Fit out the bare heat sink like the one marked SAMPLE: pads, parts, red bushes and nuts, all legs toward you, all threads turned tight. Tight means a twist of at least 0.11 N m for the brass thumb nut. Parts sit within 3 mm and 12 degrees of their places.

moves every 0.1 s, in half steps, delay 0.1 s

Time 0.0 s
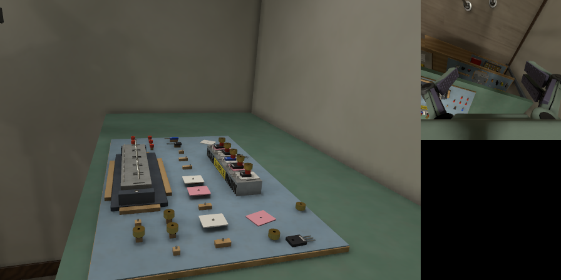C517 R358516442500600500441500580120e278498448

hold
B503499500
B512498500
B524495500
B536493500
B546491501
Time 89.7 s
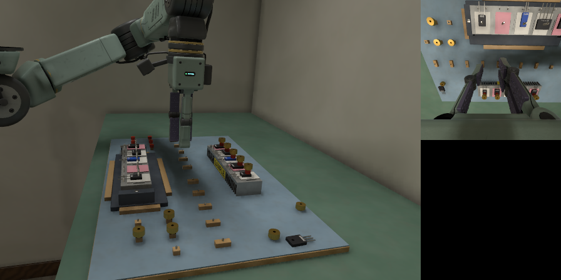C517 R491541383499600500473500596032e447497462

R580522437
R580532437499498498500
R579538439
R580542437
R580544437
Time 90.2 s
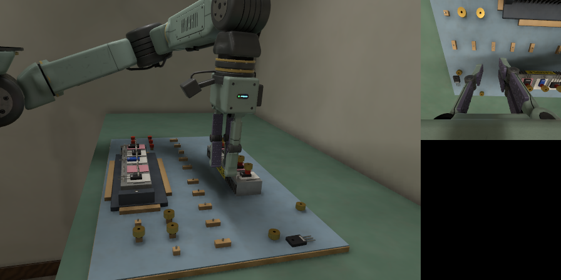C517 R511548366499600500471500596032e462500442

R582544436500498497500
R580544437
R576542441
R569540449
R552532463
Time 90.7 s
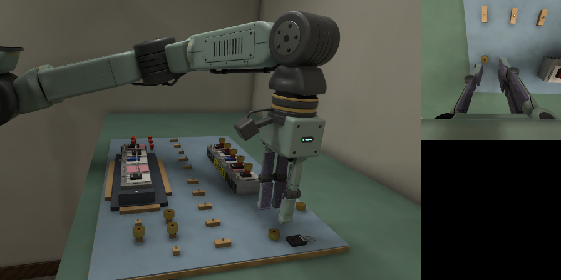C517 R532558349499600500470499596032e471508418

R531522478
R515512490
R506506498
R502504499
hold
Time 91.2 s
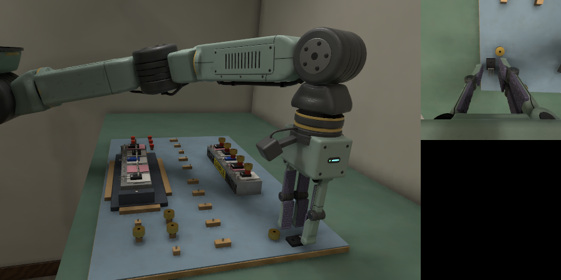C517 R538562345500600500470500596032e473511407

R500502500
hold
R500502500500498500500
hold
R500500500
R500502500
R500506500
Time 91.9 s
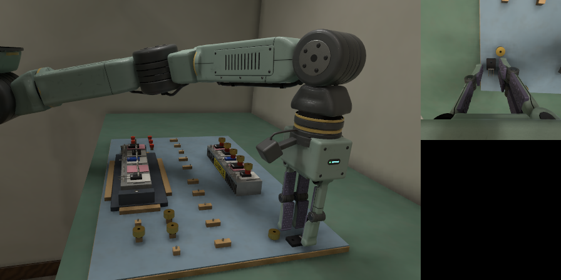C517 R538563345500600500470500595032e473512407

R501510502
R501512502
R500512500
R500510500
hold
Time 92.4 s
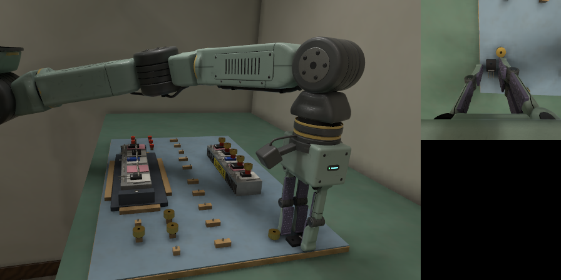C517 R538565345500600500470500595032e474513408

hold
R500502500500498500490
R500502500500498500490
R500502500500500500484
hold
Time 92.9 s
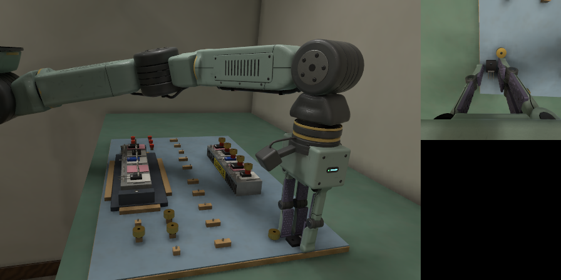C517 R538565345500600500469500595026e474513408

hold
hold
R500500500500500500494
R500494500
R498484501500498500500
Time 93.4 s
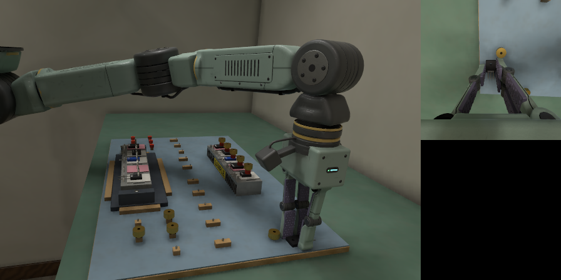C517 R538566345500600500469500595020e474513408

R495474504500494500500
R485470510500482500500
R467470516500462500500
R452470523500444500500
R443470528498432501500
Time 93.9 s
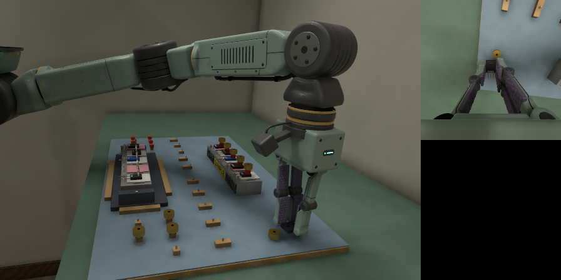C517 R534559347501600500455500589020e472509412

R438470532500426503500e477460560
R435470534500424503500
R435468534500424503500
R436470532500424503500e474478554
R436470532501424502500e474486554
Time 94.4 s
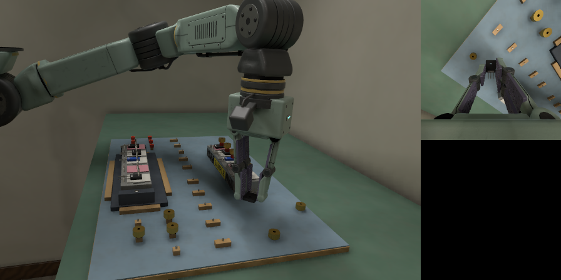C517 R518551355501600500410501543020e466499429

R435470534501422502500e473488553
R437468533500422503500e473490550
R436470532500424503500e468484546
R434474533501422502500e471494547
R434480533501422502500e468494546
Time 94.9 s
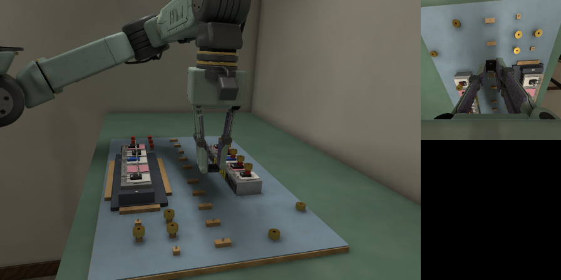C517 R501543364500600500403500474020e459495443

R435492534500422503500e469500548
R437500533500424503500e471504547
R434508533500422503500e465500546
R434514533501422502500e470512545
R437518533501424502500e466508543
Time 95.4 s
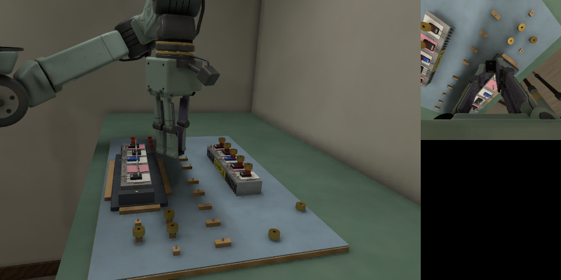C517 R484542373500600500444500417020e450494456

R438520532501424502500e460500543
R438520532501426502500e464510542
R443518528500432500500e463506537
R455516524498444501500e461494529
R470510514500464503500
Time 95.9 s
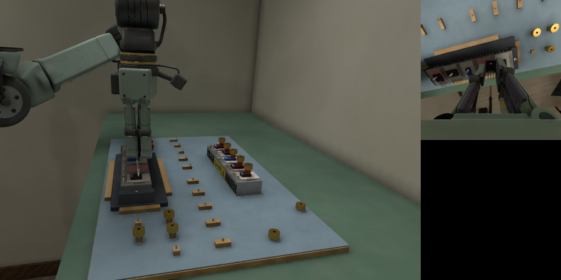C517 R468547382501600500508500400020e440496468

R485508507501482502500
R497506503
R500504500500498500500
R500502500
hold
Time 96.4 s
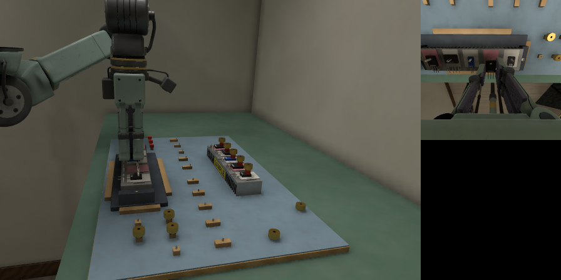C517 R464549384500600500526500403020e436495470

hold
hold
R500504500
R502508499
R502510499
R502512499
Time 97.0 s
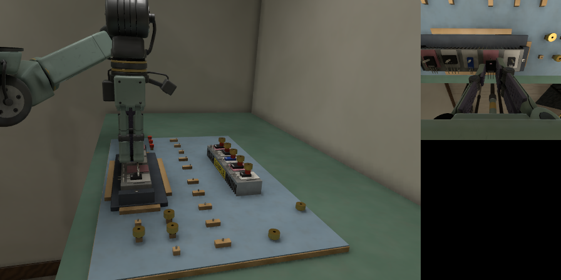C517 R464550384500600500525500403020e436495470

R500512500
R500512500
R500510500
hold
R500502500
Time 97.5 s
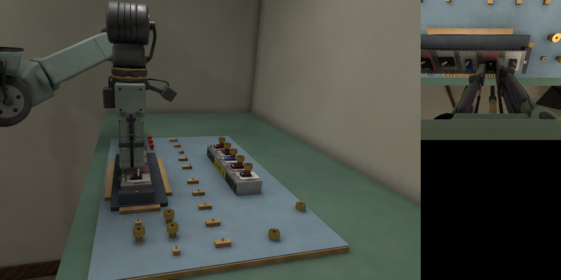C517 R464553384500600500525500403020e437496470

hold
hold
R500500500500500500510
R500500500500500500507
hold
hold
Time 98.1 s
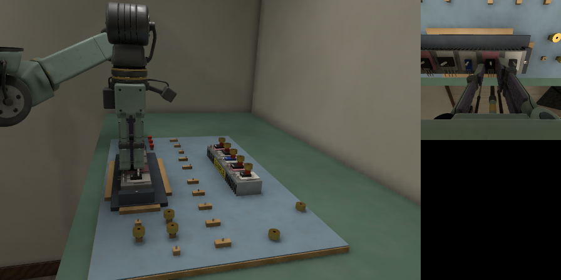C517 R464553384500600500525500403027e437496470

hold
R500490500
R501476502
R500456513
R498442530500500500497
R497450557
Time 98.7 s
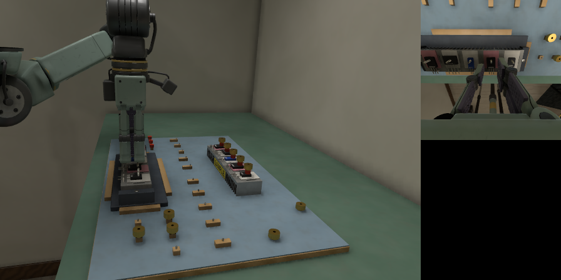C517 R464548385500600500525500403027e435495471

R497470579e444524548
R496490596e434540556
R495500602e430544554
R495508602e420534547
R495516602e407514537
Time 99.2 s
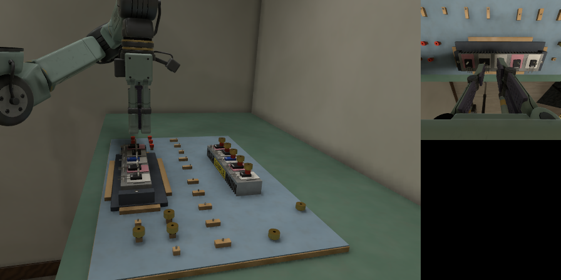C517 R463541406500600500525499403024e420501483

R496530606e400512532
R496538603e401506524
R497546598e420522519
R496548591e434536517
R497548569500500500500
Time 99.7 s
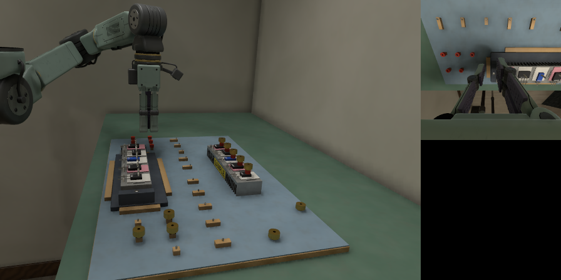C517 R463549433500600500525500403024e396506491

R498542542
R501532520
R499520506
R500510500
R502506499
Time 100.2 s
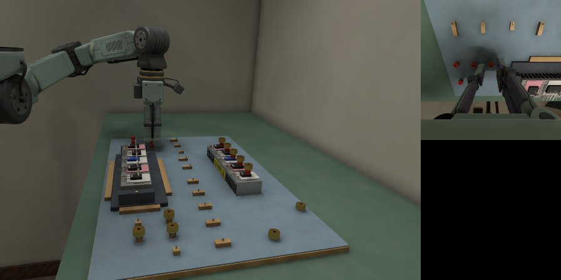C517 R462559444500600499525500403024e388513494

R502504499
hold
hold
R500506500
R500514500
